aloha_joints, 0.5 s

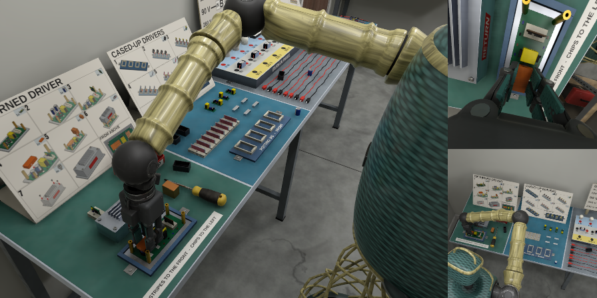R joints 98 -2 70 95 -83 -69 6, 588 279 47, 0 0 -100, -100 3 0, 25. Torso joints 636. Base. Camera 197 647 726, 37 -69 -62, -87 -49 3
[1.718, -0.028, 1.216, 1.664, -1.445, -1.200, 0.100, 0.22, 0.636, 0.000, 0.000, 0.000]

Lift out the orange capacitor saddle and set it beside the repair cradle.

[1.723, -0.089, 1.265, 1.536, -1.395, -1.260, 0.031, 0.17, 0.635, 0.000, 0.000, 0.000]
